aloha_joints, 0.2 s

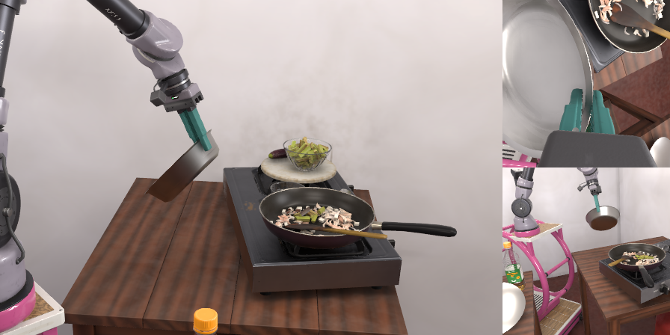R joints -39 18 -26 113 -30 45 -5, 760 -15 360, 30 -25 -92, 30 -89 34, 8. Camera -91 -1109 847, 63 69 -36, 75 -66 3
[-0.679, 0.312, -0.456, 1.966, -0.518, 0.787, -0.081, 0.10]

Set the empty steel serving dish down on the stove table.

[-0.593, 0.279, -0.348, 2.020, -0.339, 0.775, -0.245, 0.00]
